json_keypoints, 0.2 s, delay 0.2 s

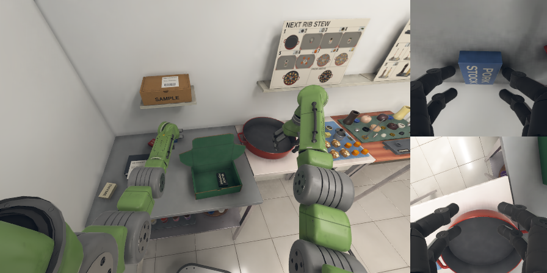R 638 -259 199, 0 0 -100, -3 100 0, 53, tips 18 -34 146, 18 35 147, -18 36 146, -18 -35 146. L 774 339 26, 61 21 -77, -33 94 0, 64, tips 18 40 147, 18 -40 146, -18 -40 146, -18 40 146. Base. Camera 115 14 752, 68 12 -72, 18 -98 0
{"right": {"points": [637.8, -259.0, 319.0, 638.9, -295.1, 198.9, 637.0, -222.1, 199.2], "thumb": [18.5, -34.4, 146.3], "index": [18.4, 34.7, 146.6], "middle": [-18.4, 35.8, 146.1], "ring": [-18.4, -34.7, 146.3]}, "left": {"points": [701.7, 313.4, 118.1, 760.7, 378.4, 26.2, 788.2, 299.2, 26.0], "thumb": [18.1, 39.8, 146.8], "index": [18.4, -40.1, 146.4], "middle": [-18.4, -39.7, 146.1], "ring": [-18.4, 39.7, 146.3]}, "base": [0.0, 0.0, 0.000]}

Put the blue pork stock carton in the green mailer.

{"right": {"points": [637.5, -259.2, 319.1, 638.7, -295.4, 198.9, 636.8, -222.0, 199.2], "thumb": [18.4, -34.5, 146.3], "index": [18.4, 35.6, 146.6], "middle": [-18.4, 35.5, 146.1], "ring": [-18.4, -34.4, 146.3]}, "left": {"points": [701.2, 313.1, 116.1, 760.8, 376.2, 24.1, 787.0, 300.9, 23.9], "thumb": [18.1, 36.6, 145.8], "index": [18.4, -37.1, 146.4], "middle": [-18.4, -36.7, 146.1], "ring": [-18.4, 36.7, 146.3]}, "base": [0.1, 0.1, 0.000]}
